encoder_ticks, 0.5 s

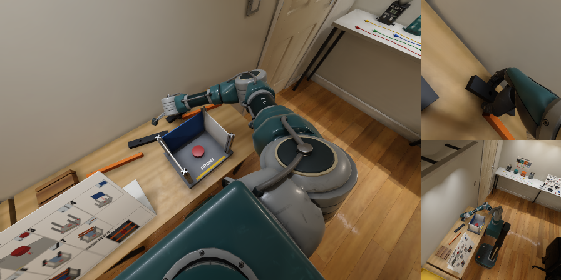R joints 63 39 -93 85 26 -60 63, 619 -187 18, 1 -27 -96, 100 3 1, 43, tips 15 18 125, 24 76 126, 7 76 126, -10 40 66, -21 39 60. Torso joints 739. Base. Head -37 62. Camera 105 -42 660, 37 -28 -89, -60 -80 0
2762,2493,995,3014,2342,1362,2761,43,15,18,125,24,76,126,7,76,126,-10,40,66,-21,39,60,739,0,0,2048,1624,2758

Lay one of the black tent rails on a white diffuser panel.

2787,2580,1034,3055,2456,1443,2673,50,15,14,124,24,80,126,7,79,126,-10,40,66,-21,39,59,739,0,0,2048,1625,2758
